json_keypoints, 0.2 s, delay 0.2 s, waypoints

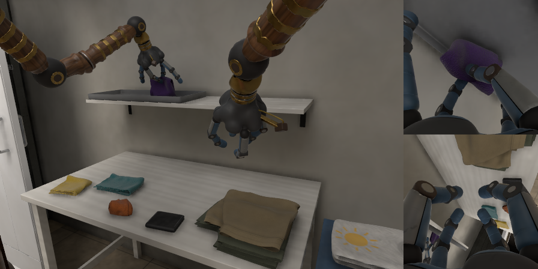R 481 -366 329, 54 30 -79, -55 83 -6, 46, tips 0 -33 179, 33 0 179, 0 33 179, -33 0 179. L 914 195 472, 52 0 -86, -86 1 -52, 7, tips 0 0 176, 116 0 177, -7 -27 177, -116 0 177. Base. Camera -216 -629 545, 85 45 -25, 46 -89 -3
{"right": {"points": [416.2, -402.3, 423.7, 499.0, -393.2, 331.2, 462.6, -338.5, 327.4], "thumb": [0.0, -32.8, 178.6], "index": [32.5, -0.2, 178.7], "middle": [-0.2, 32.6, 178.7], "ring": [-32.9, -0.2, 178.7]}, "left": {"points": [851.7, 195.5, 574.3, 901.9, 195.1, 464.4, 925.3, 194.8, 478.6], "thumb": [0.0, 0.1, 176.2], "index": [115.9, 0.3, 177.0], "middle": [-7.0, -26.9, 176.7], "ring": [-115.5, -0.1, 177.3]}, "base": [0.0, 0.0, 0.000]}

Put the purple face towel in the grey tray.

{"right": {"points": [415.2, -401.4, 423.6, 498.4, -393.3, 331.4, 462.1, -338.5, 327.0], "thumb": [0.0, -32.9, 178.6], "index": [32.4, -0.5, 178.4], "middle": [-0.2, 33.0, 179.0], "ring": [-33.4, -0.2, 178.9]}, "left": {"points": [864.2, 195.3, 565.0, 918.2, 194.8, 457.3, 935.2, 194.6, 467.7], "thumb": [0.0, -10.0, 169.6], "index": [116.5, 0.3, 176.2], "middle": [0.1, -10.5, 168.7]}, "base": [-0.1, 0.3, 0.000]}
